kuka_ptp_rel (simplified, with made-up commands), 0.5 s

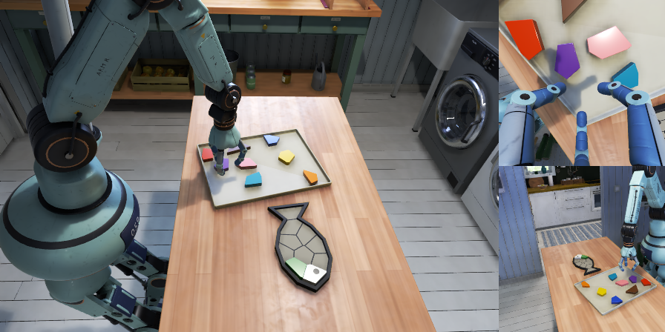R joints -31 26 126 -12 22 87, 319 201 872, 1 -1 -100, 71 -70 2, 56, tips 0 -36 147, 31 18 147, -32 18 147. Torso joints 287. Base. Camera 356 -583 1604, 3 73 -69, 100 -2 3

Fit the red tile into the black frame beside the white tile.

PTP_REL {A1 -14.86, A2 3.71, A3 -2.36, A4 -3.87, A5 0.18, A6 9.41}
GRIP(56.0)
